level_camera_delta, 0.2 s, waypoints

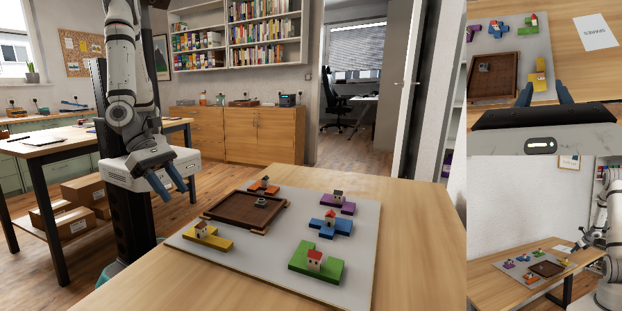R -147 242 568, 57 75 -34, -52 0 -86, 46. Base. Camera 368, -1 27 96, 100 4 0

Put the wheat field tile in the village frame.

R520528493500500500500 B500500500
